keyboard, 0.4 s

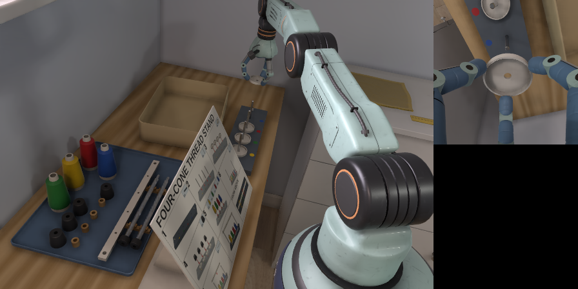R 205 553 1113, 1 100 2, -45 -1 89, 53, tips 0 -33 146, 32 18 146, -29 17 146. Base. Camera 751, 6 61 79, 99 -10 0

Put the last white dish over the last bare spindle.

> a1 f11 s1 x15
